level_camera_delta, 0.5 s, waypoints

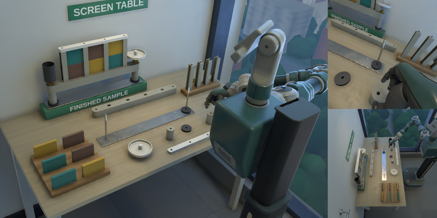R 304 993 1404, -27 94 -19, -57 0 82, 31, tips 15 15 124, 15 79 126, 6 44 74, -10 40 66, -21 39 59. Base. Camera 1073, 4 58 81, 100 -7 0

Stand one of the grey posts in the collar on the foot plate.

R501525500500500500489t500507500i500490500m500500500r500500500l500500500 B500500500
